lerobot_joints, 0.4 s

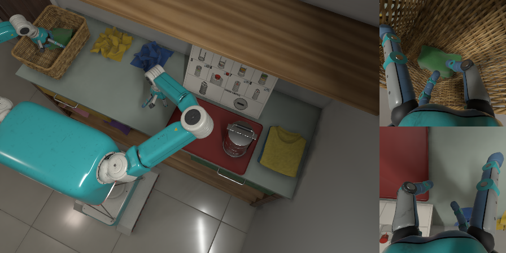R joints 103 65 -97 113 104 -73 15, 429 -225 129, 1 0 -100, 65 76 0, 52, tips 0 -33 123, 92 0 112, 0 33 123, -96 0 109. L joints 64 88 -66 100 -94 64 -150, 505 462 95, 32 0 -95, -95 0 -32, 20, tips 0 17 123, 94 0 110, 0 -17 123, -96 0 109. Torso joints 384. Base. Camera -44 -583 1330, 31 14 -94, 40 -92 0
{"right_j1.pos": 103.2, "right_j2.pos": 64.8, "right_j3.pos": -96.7, "right_j4.pos": 113.2, "right_j5.pos": 103.5, "right_j6.pos": -72.6, "right_j7.pos": 15.1, "right_grip.pos": 41, "right_thumb_x.pos": 0.0, "right_thumb_y.pos": -32.6, "right_thumb_z.pos": 123.2, "right_index_x.pos": 92.1, "right_index_y.pos": 0.0, "right_index_z.pos": 112.1, "right_middle_x.pos": 0.0, "right_middle_y.pos": 32.9, "right_middle_z.pos": 122.9, "right_ring_x.pos": -96.2, "right_ring_y.pos": 0.0, "right_ring_z.pos": 108.6, "left_j1.pos": 63.8, "left_j2.pos": 87.9, "left_j3.pos": -66.3, "left_j4.pos": 100.5, "left_j5.pos": -93.8, "left_j6.pos": 63.6, "left_j7.pos": -149.8, "left_grip.pos": 16, "left_thumb_x.pos": 0.0, "left_thumb_y.pos": 16.8, "left_thumb_z.pos": 122.9, "left_index_x.pos": 94.5, "left_index_y.pos": 0.0, "left_index_z.pos": 110.1, "left_middle_x.pos": 0.0, "left_middle_y.pos": -17.0, "left_middle_z.pos": 123.2, "left_ring_x.pos": -96.0, "left_ring_y.pos": 0.0, "left_ring_z.pos": 108.6, "t1.pos": 383.7, "forward.pos": 0.0, "left.pos": 0.0, "turn_left.pos": 0.0}

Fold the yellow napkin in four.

{"right_j1.pos": 103.2, "right_j2.pos": 64.8, "right_j3.pos": -96.7, "right_j4.pos": 113.2, "right_j5.pos": 103.6, "right_j6.pos": -72.6, "right_j7.pos": 15.1, "right_grip.pos": 41, "right_thumb_x.pos": 0.0, "right_thumb_y.pos": -32.5, "right_thumb_z.pos": 123.2, "right_index_x.pos": 96.1, "right_index_y.pos": 0.0, "right_index_z.pos": 108.2, "right_middle_x.pos": 0.0, "right_middle_y.pos": 32.5, "right_middle_z.pos": 122.9, "right_ring_x.pos": -96.6, "right_ring_y.pos": 0.0, "right_ring_z.pos": 108.4, "left_j1.pos": 70.8, "left_j2.pos": 83.7, "left_j3.pos": -64.8, "left_j4.pos": 92.0, "left_j5.pos": -88.0, "left_j6.pos": 77.2, "left_j7.pos": -154.9, "left_grip.pos": 16, "left_thumb_x.pos": 0.0, "left_thumb_y.pos": 16.7, "left_thumb_z.pos": 122.8, "left_index_x.pos": 97.4, "left_index_y.pos": 0.0, "left_index_z.pos": 107.2, "left_middle_x.pos": 0.0, "left_middle_y.pos": -17.8, "left_middle_z.pos": 123.5, "left_ring_x.pos": -96.5, "left_ring_y.pos": 0.0, "left_ring_z.pos": 108.5, "t1.pos": 383.7, "forward.pos": 0.0, "left.pos": 0.0, "turn_left.pos": 0.0}
